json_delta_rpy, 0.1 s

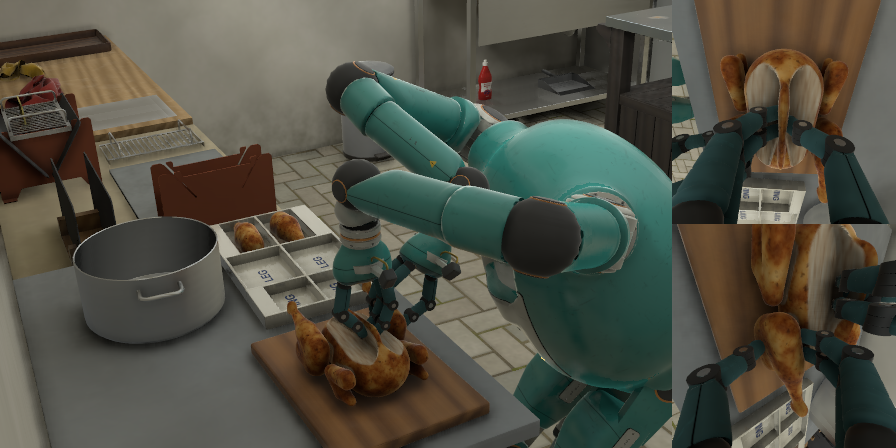R 381 137 86, 59 14 -79, 76 21 61, 36, tips 0 -29 145, 12 22 146, -12 25 146. L 439 204 112, 0 1 -100, 97 24 0, 0, tips 0 5 144, 12 -8 146, -12 -8 146. Base. Camera 683 1290 804, -17 -89 -42, -97 22 -6

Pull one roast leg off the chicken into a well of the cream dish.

{"right": {"position": {"x": -0.3, "y": 0.0, "z": -0.1}, "rotation": {"roll": 0.3, "pitch": -0.8, "yaw": 0.0}, "grip": 0.16, "index": {"index_x": 0.0, "index_y": -1.1, "index_z": -0.1}, "middle": {"middle_x": 0.0, "middle_y": -1.1, "middle_z": -0.1}}}
